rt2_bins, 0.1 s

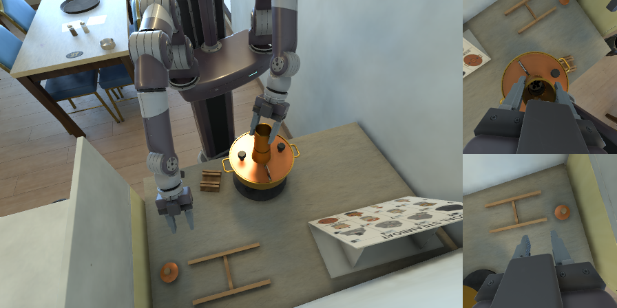R 521 -438 185, 47 -17 -86, -35 -94 -1, 44. L 435 -88 294, 20 -42 -89, -90 -44 1, 57. Base. Camera 795 -389 877, -50 26 -83, 52 85 -5

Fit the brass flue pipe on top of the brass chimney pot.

0 128 128 128 128 128 128 137 128 127 126 128 128 128 127 128 128 128
